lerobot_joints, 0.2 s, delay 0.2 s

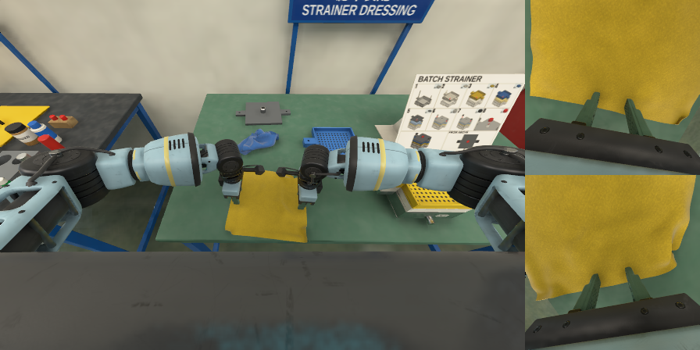R joints 93 33 -101 102 -108 74 -13, 439 -137 13, 0 0 -100, 100 -9 0, 45. L joints 90 25 -96 94 71 -77 -23, 459 90 13, 0 -1 -100, -100 8 0, 45. Torso joints 464. Base. Head 0 54. Camera 148 0 572, 58 0 -81, 0 -100 0
{"right_j1.pos": 92.9, "right_j2.pos": 32.9, "right_j3.pos": -101.0, "right_j4.pos": 101.6, "right_j5.pos": -108.0, "right_j6.pos": 73.8, "right_j7.pos": -12.5, "right_grip.pos": 41, "left_j1.pos": 89.7, "left_j2.pos": 24.9, "left_j3.pos": -95.7, "left_j4.pos": 93.5, "left_j5.pos": 71.3, "left_j6.pos": -77.2, "left_j7.pos": -22.9, "left_grip.pos": 41, "t1.pos": 464.4, "forward.pos": 0.0, "left.pos": 0.0, "turn_left.pos": 0.0, "pan.pos": -0.1, "tilt.pos": 54.5}

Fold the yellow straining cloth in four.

{"right_j1.pos": 92.9, "right_j2.pos": 32.9, "right_j3.pos": -101.0, "right_j4.pos": 101.6, "right_j5.pos": -108.2, "right_j6.pos": 73.9, "right_j7.pos": -12.4, "right_grip.pos": 35, "left_j1.pos": 89.7, "left_j2.pos": 24.8, "left_j3.pos": -95.8, "left_j4.pos": 93.3, "left_j5.pos": 71.1, "left_j6.pos": -77.2, "left_j7.pos": -22.9, "left_grip.pos": 35, "t1.pos": 463.6, "forward.pos": 0.0, "left.pos": -0.1, "turn_left.pos": 0.0, "pan.pos": -0.2, "tilt.pos": 54.4}
